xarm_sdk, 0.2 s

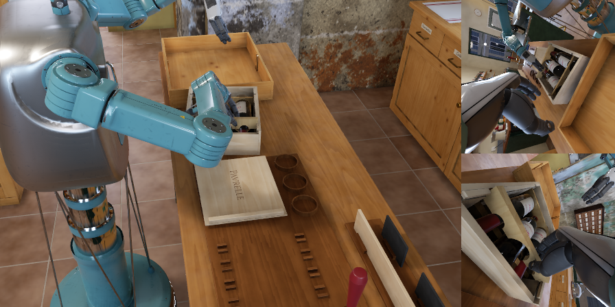R 480 14 100, 44 -11 -89, 27 96 1, 8, tips 15 36 124, 21 59 126, 4 59 125. L 542 324 242, 45 -13 -88, 28 96 0, 62, tips 15 -8 124, 21 -85 125, 4 -85 125. Base. Camera 118 -1172 924, 23 76 -61, 96 -28 0
right.set_servo_cartesian([479.8, 13.5, 99.9, 179.3, 26.9, 163.9])
right.set_gripper_position(71)
right.move_thumb(15.0, 36.2, 124.3)
right.move_index(20.9, 58.9, 125.6)
right.move_middle(4.4, 59.5, 125.1)
left.set_servo_cartesian([542.3, 324.2, 242.2, -179.8, 27.9, 163.8])
left.set_gripper_position(550)
left.move_thumb(15.1, -7.7, 123.8)
left.move_index(20.9, -85.0, 125.2)
left.move_middle(3.8, -84.6, 124.9)
base.move(0.0, 0.0, 0.0)

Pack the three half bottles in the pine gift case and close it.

right.set_servo_cartesian([479.8, 13.4, 81.9, 179.8, 27.0, 164.1])
right.set_gripper_position(0)
right.move_thumb(16.9, 52.1, 118.4)
right.move_index(20.1, 48.0, 121.8)
right.move_middle(4.6, 54.5, 123.1)
left.set_gripper_position(546)
left.move_thumb(14.9, -8.1, 123.8)
left.move_middle(3.8, -84.4, 124.9)
